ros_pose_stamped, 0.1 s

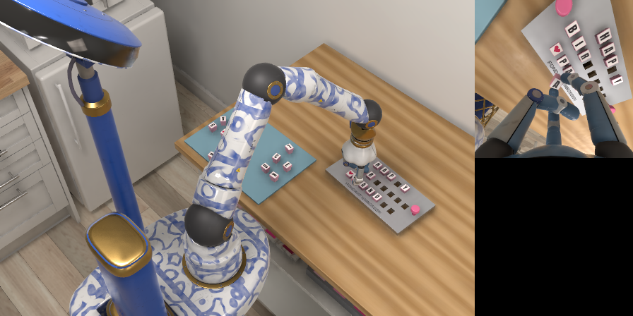R 535 -42 84, 0 5 -100, 39 -92 -4, 30, tips 0 29 102, 17 12 151, -17 9 151. Base. Camera -415 -717 1513, 40 50 -76, 75 -66 -5
pose: {position: {x: 0.5354, y: -0.0416, z: 0.0838}, orientation: {x: -0.980, y: -0.197, z: -0.007, w: 0.023}}
gripper: {position: 0.0298}
thumb: {thumb_x: 0.0000, thumb_y: 0.0288, thumb_z: 0.1021}
index: {index_x: 0.0173, index_y: 0.0116, index_z: 0.1511}
middle: {middle_x: -0.0166, middle_y: 0.0093, middle_z: 0.1510}
base: {forward: 0.0000, left: 0.0000, turn_left: 0.000}

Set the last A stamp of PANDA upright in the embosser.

pose: {position: {x: 0.5485, y: -0.0973, z: 0.0788}, orientation: {x: -0.999, y: -0.031, z: -0.006, w: 0.023}}
gripper: {position: 0.0146}
thumb: {thumb_x: 0.0000, thumb_y: 0.0282, thumb_z: 0.1015}
index: {index_x: 0.0101, index_y: 0.0102, index_z: 0.1490}
middle: {middle_x: -0.0089, middle_y: 0.0089, middle_z: 0.1488}
base: {forward: 0.0001, left: 0.0000, turn_left: 0.000}
